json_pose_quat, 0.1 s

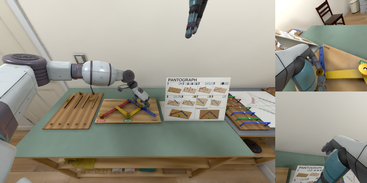R 688 -13 528, 0 0 -100, 99 -11 0, 119, tips 21 -14 152, 30 130 154, 6 130 155. L 659 167 40, 0 -1 -100, 6 100 -1, 9, tips 25 -36 133, 27 -76 134, 9 -56 78. Base. Camera 209 30 571, 73 27 -63, 35 -94 0
{"right": {"position": [0.688, -0.013, 0.528], "rotation": [0.001, 0.745, 0.667, -0.001], "gripper": 0.119, "thumb": [0.021, -0.014, 0.152], "index": [0.030, 0.130, 0.154], "middle": [0.006, 0.130, 0.155]}, "left": {"position": [0.659, 0.167, 0.040], "rotation": [0.002, 0.030, 1.000, -0.003], "gripper": 0.009, "thumb": [0.025, -0.036, 0.133], "index": [0.027, -0.076, 0.134], "middle": [0.009, -0.056, 0.078]}, "base": [0.000, 0.000, 0.000]}

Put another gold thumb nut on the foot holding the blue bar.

{"right": {"position": [0.689, -0.014, 0.528], "rotation": [0.001, 0.744, 0.668, -0.001]}, "left": {"position": [0.658, 0.163, 0.039], "rotation": [-0.008, 0.254, 0.967, -0.006], "gripper": 0.000, "thumb": [0.025, -0.042, 0.131], "index": [0.028, -0.070, 0.132]}}
